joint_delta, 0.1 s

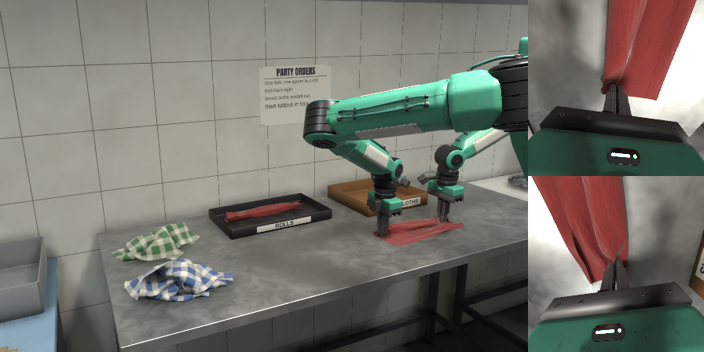R joints 79 33 -114 99 72 -61 -13, 534 -150 17, 4 0 -100, 100 -6 4, 4. L joints 79 26 -114 94 74 -61 -20, 550 101 16, 4 -1 -100, -100 9 -4, 3. Torso joints 780. Base. Camera -411 1031 567, 85 -46 -27, -48 -88 -3

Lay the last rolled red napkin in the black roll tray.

R507498507489544483471501 L506501511491541483476501 T502 B500500500
